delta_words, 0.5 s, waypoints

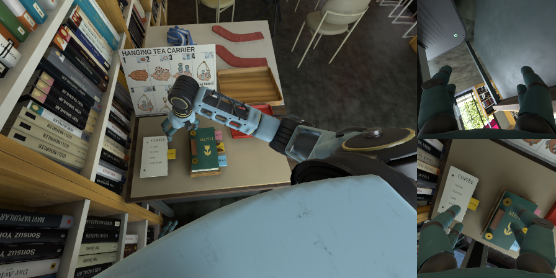R -104 558 363, -18 97 14, 85 9 51, 87, tips 19 -51 131, 19 52 131, -19 52 131, -19 -52 131. L -137 881 12, 52 66 54, -30 -46 84, 112, tips 19 66 131, 19 -66 131, -19 -66 131, -19 66 131. Base. Head -27 60. Camera 1530, 0 87 50, 100 0 0

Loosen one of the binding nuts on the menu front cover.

R right 28 down 43 away 25 tipnear 27 cw 32 tipright 10 close 40t500523500i500479500m500479500r500521500 L right 0 tipaway 0 B500500500 E500499
